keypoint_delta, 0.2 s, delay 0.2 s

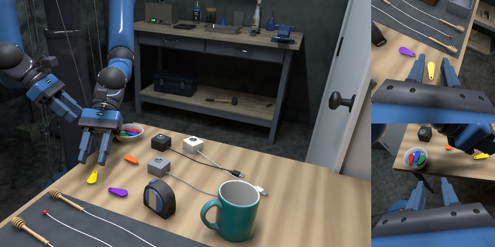R -298 367 767, 72 69 -5, -7 0 -100, 36. L -202 401 594, -7 61 -79, -100 0 9, 36. Camera 462, 2 45 89, 100 -5 0

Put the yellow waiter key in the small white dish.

R498501499500501500500501500 L496501496501501500502501501
